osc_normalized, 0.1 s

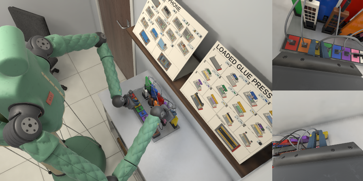R 861 5 198, 63 28 -72, 41 -91 0, 11. L 622 186 78, 65 30 -70, 43 -90 0, 15. Base. Camera 578 -699 1625, 3 54 -84, 100 -9 -3

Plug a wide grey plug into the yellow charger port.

[-0.005, 0.000, -0.008, 0.000, 0.000, 0.000, 1.00, -0.005, -0.003, -0.005, 0.008, -0.004, -0.007, 1.00, 0.000, 0.000, 0.000]
